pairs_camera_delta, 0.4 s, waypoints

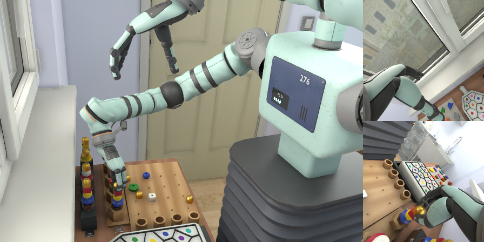R -178 175 917, -7 89 46, 53 42 -73, 15, tips 12 26 104, 20 54 105, 6 53 104. L -58 -85 548, -8 89 45, 93 -11 36, 81, tips 13 10 103, 18 -89 104, 3 -90 105. Base. Camera 705, 8 -89 -45

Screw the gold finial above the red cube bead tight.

R: position x=+1 y=+1 z=+1 rotation rx=-3.6 ry=+42.2 rz=+21.7 grip=-15 thumb thumb_x=+3 thumb_y=+17 thumb_z=-6 index index_x=-1 index_y=-10 index_z=-3 middle middle_x=+0 middle_y=-7 middle_z=-3 | L: position x=+0 y=+0 z=+0 rotation rx=-0.1 ry=+0.0 rz=+0.0 | base forward=+0 left=+0 turn_left=+0.0
